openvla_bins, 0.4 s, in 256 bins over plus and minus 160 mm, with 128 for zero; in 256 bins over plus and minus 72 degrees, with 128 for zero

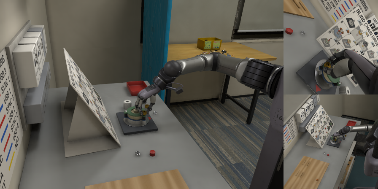R 11 69 950, -13 91 40, -93 3 -37, 10, tips 14 28 104, 19 53 105, 4 48 104, -8 34 51. Base. Camera 546, 4 -90 -43

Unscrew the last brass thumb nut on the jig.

128 128 128 130 65 98 0 128 128 128 128 127 128 128 128 128 128 128 127 128 128 128
